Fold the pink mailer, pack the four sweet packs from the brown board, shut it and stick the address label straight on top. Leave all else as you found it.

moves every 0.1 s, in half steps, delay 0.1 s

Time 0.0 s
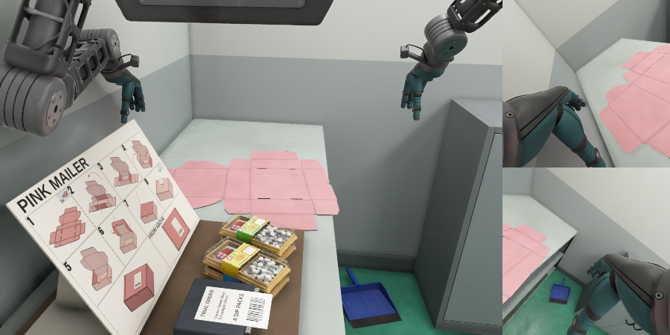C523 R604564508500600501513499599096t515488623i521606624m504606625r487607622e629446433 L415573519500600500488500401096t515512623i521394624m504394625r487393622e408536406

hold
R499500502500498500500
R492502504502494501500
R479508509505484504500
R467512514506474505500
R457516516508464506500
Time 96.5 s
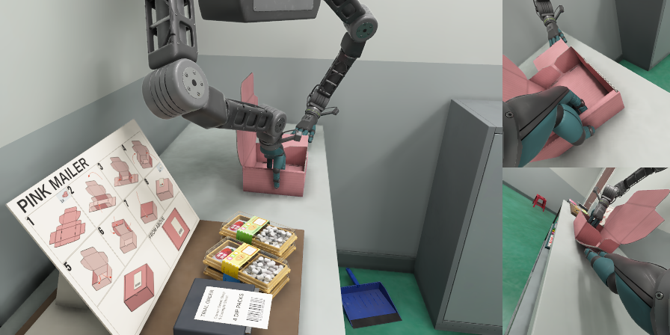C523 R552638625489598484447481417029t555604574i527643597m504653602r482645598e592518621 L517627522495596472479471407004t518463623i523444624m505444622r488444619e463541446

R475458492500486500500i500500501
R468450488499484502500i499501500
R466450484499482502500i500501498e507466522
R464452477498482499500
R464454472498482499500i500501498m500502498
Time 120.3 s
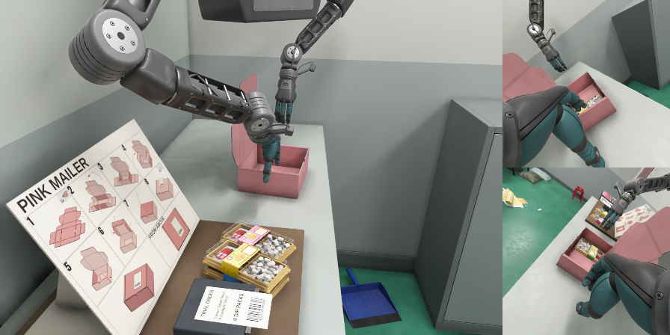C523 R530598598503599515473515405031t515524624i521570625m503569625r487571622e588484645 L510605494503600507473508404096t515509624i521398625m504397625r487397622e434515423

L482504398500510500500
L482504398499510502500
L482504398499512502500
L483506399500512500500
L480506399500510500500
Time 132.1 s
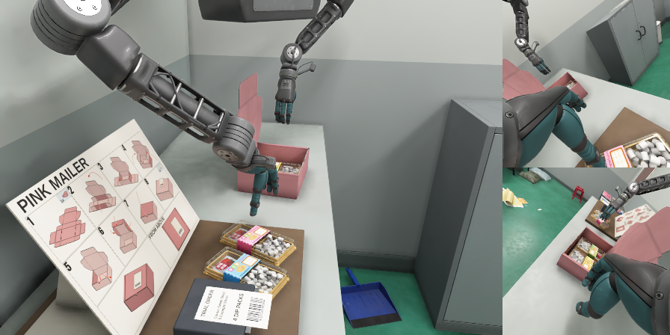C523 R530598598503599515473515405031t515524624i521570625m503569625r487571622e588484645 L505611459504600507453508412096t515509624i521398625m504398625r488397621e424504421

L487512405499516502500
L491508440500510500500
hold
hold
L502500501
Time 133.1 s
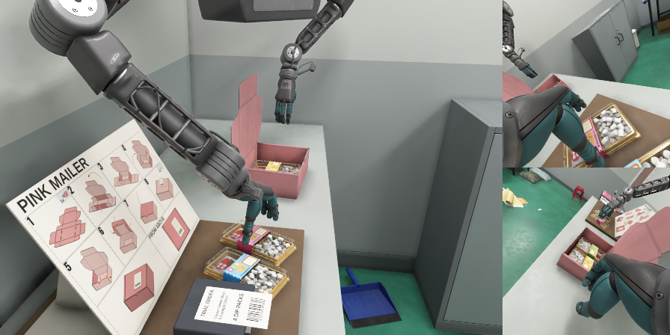C523 R530598598503599515473515405031t515524624i521570625m503569625r487571622e588484645 L504619445504600506442508419096t515509624i521398625m504398625r488397621e424507422

L498538499
L500534500
L500522500
hold
hold
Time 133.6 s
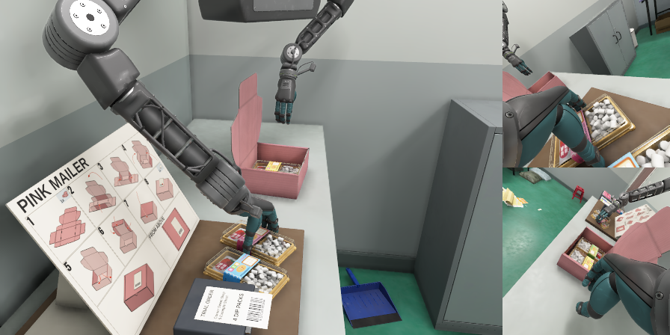C523 R530598598503599515473515405031t515524624i521570625m503569625r487571622e588484645 L504626445504600506442508419096t515509624i521398625m504398625r488397621e427512424

Lt500493500i500506500m500506500r500507500
Lt500487500i500512500m500512500r500513500
Lt500488500i500512500m500512500r500513500
Lt500498500i500499500m500501500r500505500
Lt500494500i500503500m500503500r500506500
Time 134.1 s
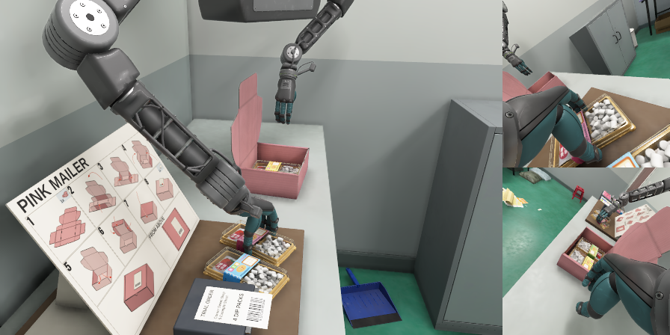C523 R530598598503599515473515405031t515524624i521570625m503569625r487571622e588484645 L504626445504600506442508419075t515498624i521408626m504409625r488410621e427512424

Lt500493500i500504500m500503500r500506500
hold
Li500503500
Lt500495500i500503500m500502500r500504500
Li500503500m500502500
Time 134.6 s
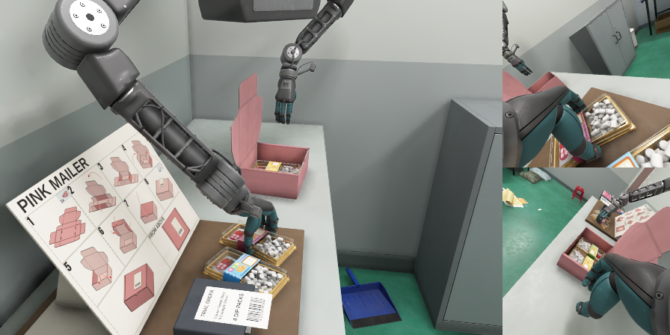C523 R530598598503599515473515405031t515524624i521570625m503569625r487571622e588484645 L504626445504600506442508419068t516494624i521412626m504411625r487414621e427512424

Lt499495500i500503500m500503500
L500496500t499494500i500503500r500504500
L500468500t499495500
L500438500t500496500
L500422500m500501500
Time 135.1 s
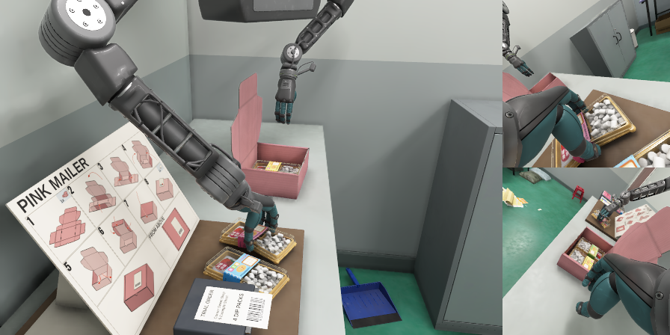C523 R530598598503599515473515405031t515524624i521570625m503569625r487571622e588484645 L504620445504600506442508419065t516493624i521413625m504414625r487416621e424507422

L501428511500498500500t499497500r500503500
L507450548500490500500t499498500i500501500
L511476586500482500500
L514488604500480500500
L513490605500480500500
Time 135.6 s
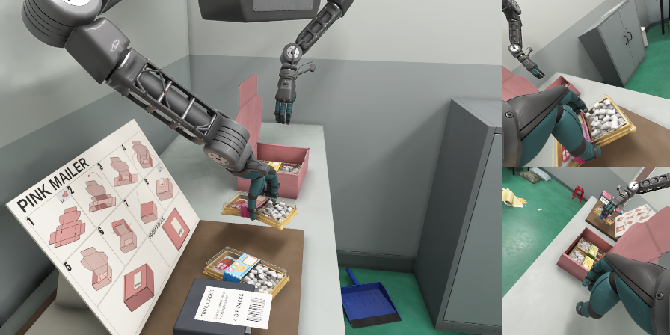C523 R530598598503599515473515405031t515524624i521570625m503569625r487571622e588484645 L506608460504600506451507413066t516494624i521413625m504414625r487417622e423503421

L513488605502478501500
L513488605503478500500
L514488604501480498500
L511490604500480500500
L514490604500482500500
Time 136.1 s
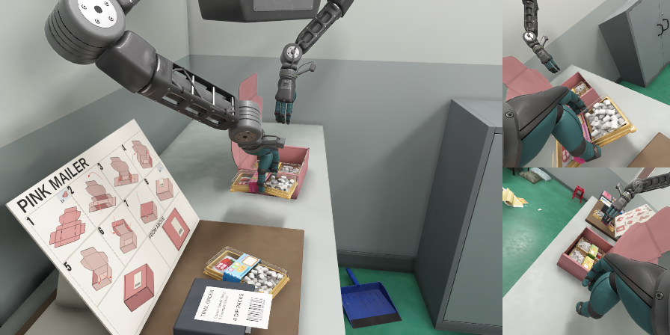C523 R530598598503599515473515405031t515524624i521570625m503569625r487571622e588484645 L509605488503600507469508405066t516494624i521413625m504414625r487417622e433511421

L514494604502486501500
L514496607502492501500e542558528
L514500607
L516500605
L515502602
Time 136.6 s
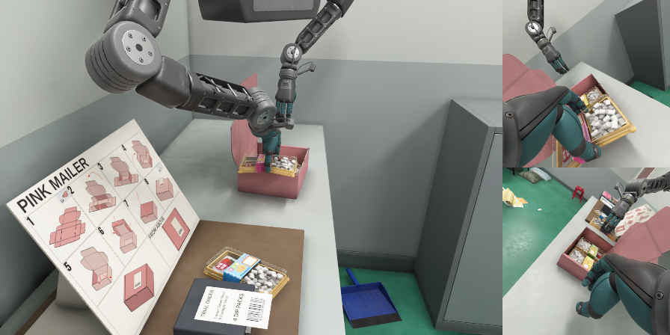C523 R530598598503599515473515405031t515524624i521570625m503569625r487571622e588484645 L513604516502600508475508403066t516494624i521413625m504414625r487417622e445526429

L513510603494500500500
L509518597490500502500
L505512562
L502504520497500500500
hold
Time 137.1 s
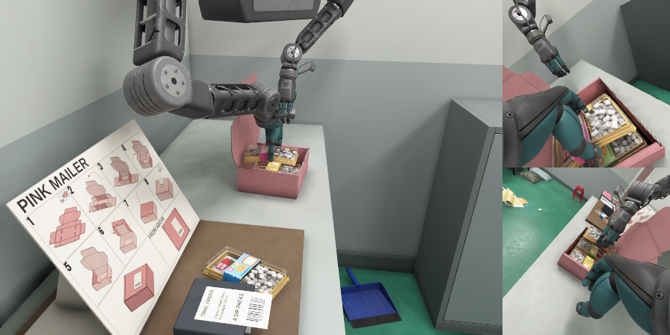C523 R530598598503599515473515405031t515524624i521570625m503569625r487571622e588484645 L515607535501600503475503403066t516494624i521413625m504414625r487417622e453538441

hold
hold
hold
L500518500
L500540500e496510515
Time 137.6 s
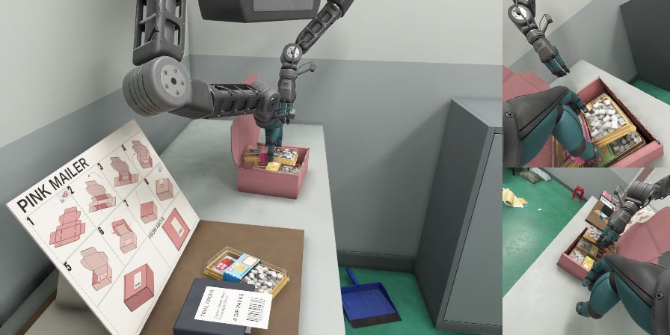C523 R530598598503599515473515405031t515524624i521570625m503569625r487571622e588484645 L515608534501600502475503403066t516494624i521413625m504414625r487417622e453538441

L500558500e497514519
L500564500e506514518
L500556500e508510515
L500538500t499498500e507508511
L500520500500502500500t499500500i500498500m500498500r500499500e503504505
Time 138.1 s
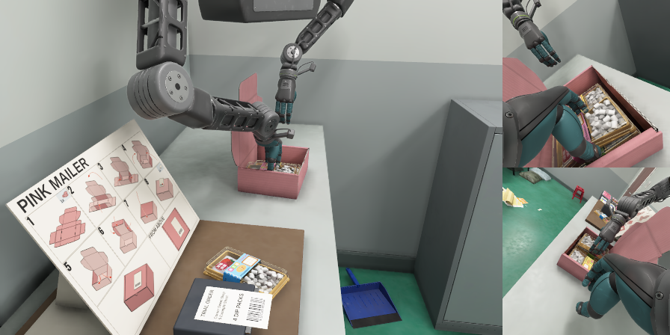C523 R530598598503599515473515405031t515524624i521570625m503569625r487571622e588484645 L515622535501600503475503403066t516495624i521413625m504414625r487417622e453541445

Lt499504500i500494500m500493500r500492500
Lt500506500i500492500m500491500r500488500
Lt500506500i500493500r501489500
Lt500505500m500496500
Li500499500r500498500
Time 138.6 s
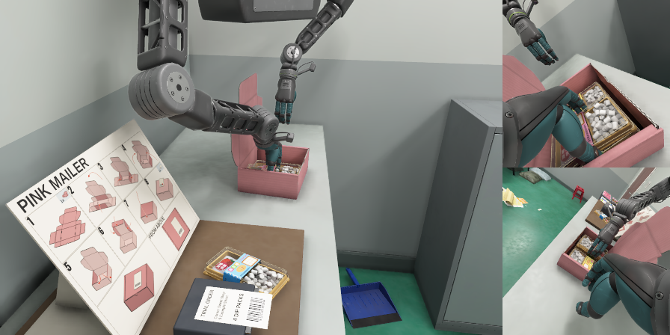C523 R530598598503599515473515405031t515524624i521570625m503569625r487571622e588484645 L515623535501600503474503403082t515502624i521404625m504405625r488404622e453541445

Lt500502500
hold
Lt500499500
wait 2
L499468502
L500438503
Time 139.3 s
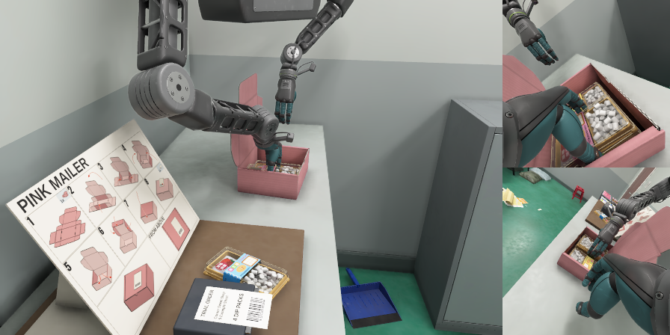C523 R530598598503599515473515405031t515524624i521570625m503569625r487571622e588484645 L515621535501600503474503403083t515502624i521405625m504404625r487403622e453541444

L502426501
L501432493t500505500i500494500m500494500r500495500
L494454455t500507500i500493500m500493500r500493500
L489478412503500500500e464446441
L485490388506500500500e456432434
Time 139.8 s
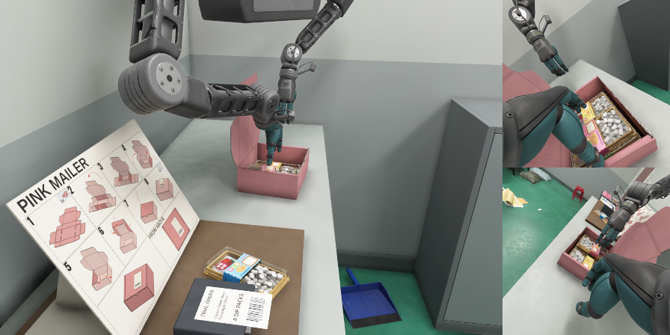C523 R530598598503599515473515405031t515524624i521570625m503569625r487571622e588484645 L514606526501600503474503403096t515509624i521397625m504398625r487397622e449533435

L486492386507500498500e458428438
L487492389
L484496389503504500500
L484502389503508500500
L483508391500512500500
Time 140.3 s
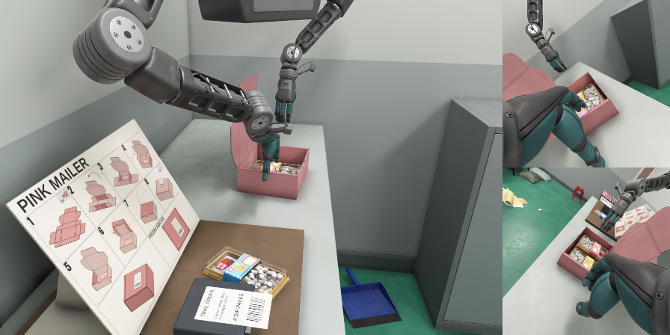C523 R530598598503599515473515405031t515524624i521570625m503569625r487571622e588484645 L510605496502600507472508404096t515509624i521398625m504398625r487397622e437514422

L483510391500512500500
L483512391500512500500
L484512389500514500500
L483510391500514500500
L480510391499514502500
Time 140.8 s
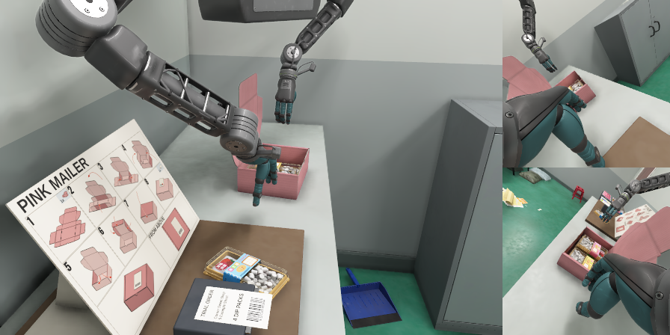C523 R530598598503599515473515405031t515524624i521570625m503569625r487571622e588484645 L505608466503600507460508409096t515509624i521398625m504398625r487397622e426504420

L481510389499514502500
L483510391498512499500
L483510391498512499500
L483510391500514500500
L483510391500514500500
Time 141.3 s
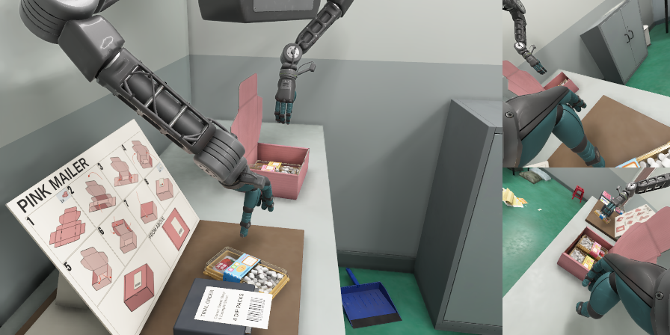C523 R530598598503599515473515405031t515524624i521570625m503569625r487571622e588484645 L500611437504600507449508414096t515509624i521398625m504398625r487397622e421500420

L483510391500512500500
L483510399499512502500
L491506437499508502500
L495502478
hold
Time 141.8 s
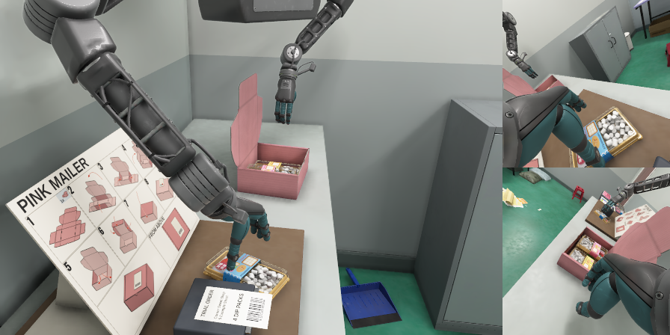C523 R530598598503599515473515405031t515524624i521570625m503569625r487571622e588484645 L497612417504600506442507419096t515509624i521398625m504398625r487397622e422501420

hold
L503524500500496500500
L504546498500494500500
L504550501
L500542500500498500500
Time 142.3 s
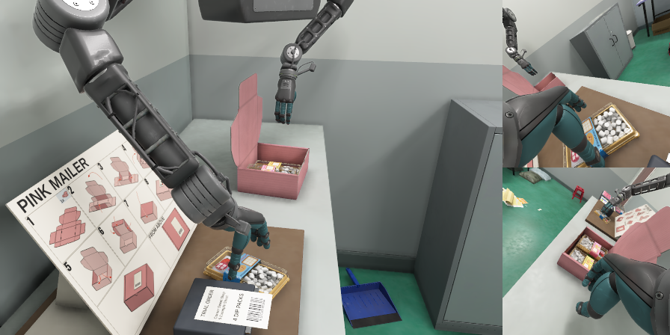C523 R530598598503599515473515405031t515524624i521570625m503569625r487571622e588484645 L498620417504600506445508417096t515509624i521398625m504398625r487397622e427506421

L498538499
L500534500
L502520501
L500508500
hold
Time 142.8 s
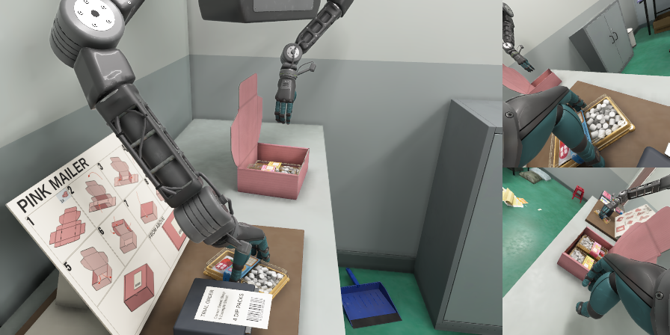C523 R530598598503599515473515405031t515524624i521570625m503569625r487571622e588484645 L498626417504600506445508417096t515509624i521398625m504398625r487397622e430511422

Lt500493500i500503500m500506500r500506500
Lt500487500i500510500m500512500r500512500
Lt500488500i500511500m500512500r500512500
Lt500494500i500510500m500505500r500510500
Lt500495500i500504500m500505500r500505500
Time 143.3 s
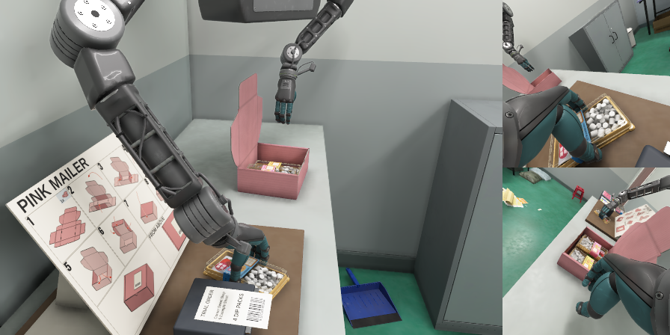C523 R530598598503599515473515405031t515524624i521570625m503569625r487571622e588484645 L498627417504600506445507417074t515498624i521409626m504409625r487409622e430511422

Li500504500
Lt500494500i499500500m500501500r500503500
Lt500492500i500502500m500501500r500504500
Lr500504500
hold
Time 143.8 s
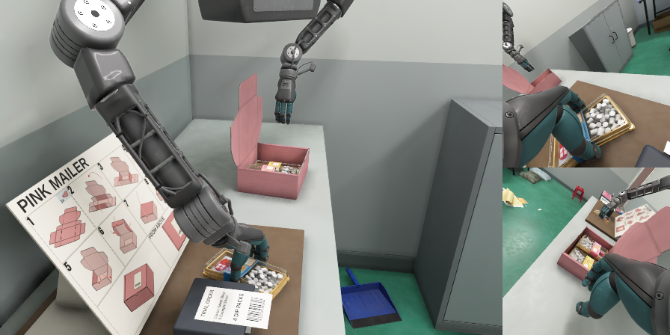C523 R530598598503599515473515405031t515524624i521570625m503569625r487571622e588484645 L498627417504600506445507417067t516493624i521411626m504411625r487413622e430511422

Lt500494500i500503500m500502500r500504500
hold
hold
L500464500t499496500r500503500
L502432501t499497500i500501500
L500420503
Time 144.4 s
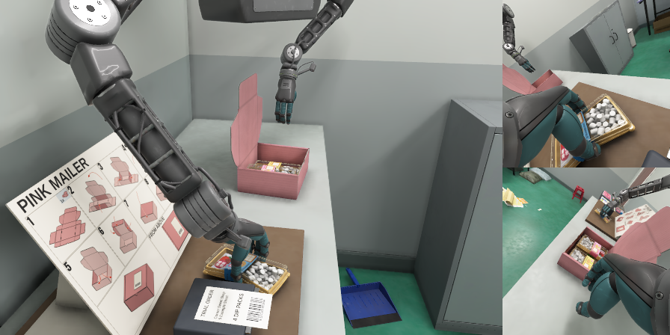C523 R530598598503599515473515405031t515524624i521570625m503569625r487571622e588484645 L498619417504600506445507417065t516492624i521412625m504413625r487415622e426506421

L503430518500498500500t499498500
L509454555500494500500
L513478590500488500500
L519490608501486498500
L517492609501488498500
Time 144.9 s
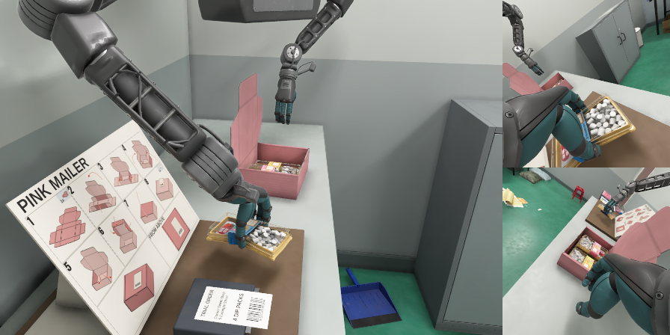C523 R530598598503599515473515405031t515524624i521570625m503569625r487571622e588484645 L500609433504600506451507413066t515493624i521412625m504413625r487415622e421499420

L516494608500488500500
L517494609502486501500
L519492611503486500500
L517492609501488498500
L516492608500488500500
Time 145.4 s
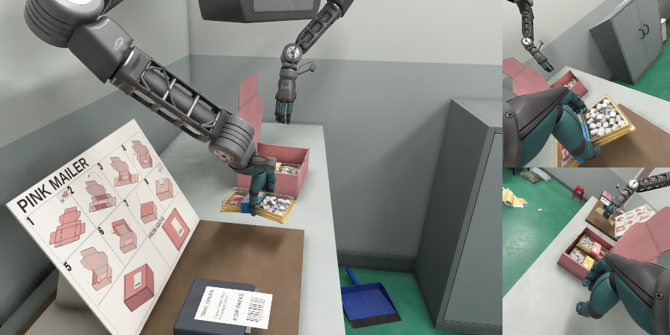C523 R530598598503599515473515405031t515524624i521570625m503569625r487571622e588484645 L505607462503600507461507408066t515493624i521412625m504413625r487415622e424503420

L516492608500488500500
L519492608500486500500
L516492608500486500500
L517492609500488500500
L517494609502492501500
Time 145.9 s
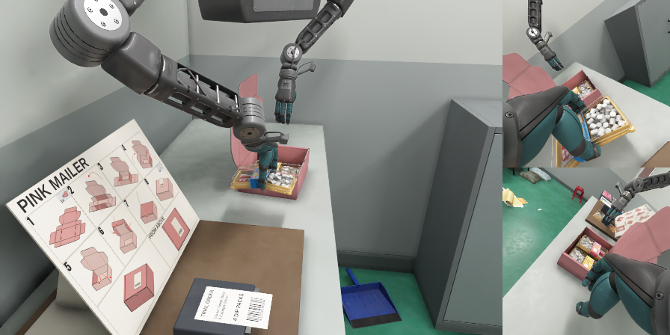C523 R530598598503599515473515405031t515524624i521570625m503569625r487571622e588484645 L509604491502600507473507404066t515493624i521412625m504413625r487415622e435512421

L519496608503494500500
L519500608
L520500609500500500500
L523500609
L522500608e539568559
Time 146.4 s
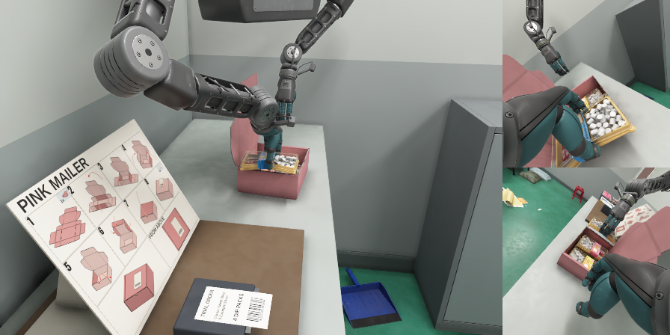C523 R530598598503599515473515405031t515524624i521570625m503569625r487571622e588484645 L515604521502600507475508403066t515493624i521412625m504413625r487415622e448528430

L520500606e537566568
L519500608e539560572
L522502608503500500500e539554575
L518510605508500499500
L512516594514500496500
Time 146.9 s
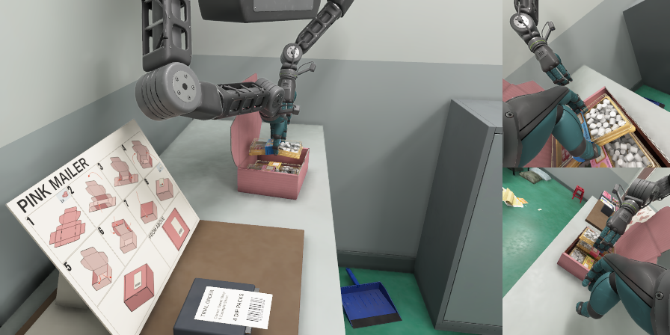C523 R530598598503599515473515405031t515524624i521570625m503569625r487571622e588484645 L520605549502600510475510404066t515493624i521412625m504413625r487415622e458544449

L505512559
L500504521504500498500
hold
hold
hold
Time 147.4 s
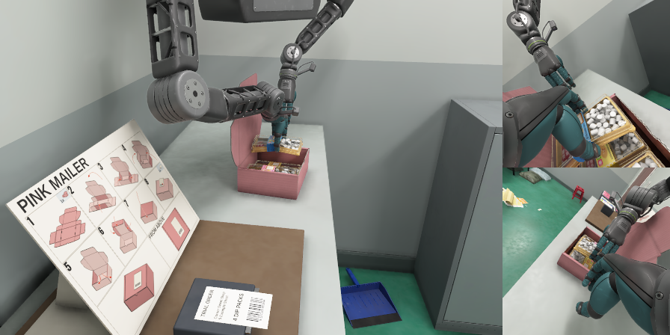C523 R530598598503599515473515405031t515524624i521570625m503569625r487571622e588484645 L521606557504599514475515404066t515493624i521412625m504413625r487415622e460546454

L498518496
L498540493500502500500
L498558493
L498564499
L500556500
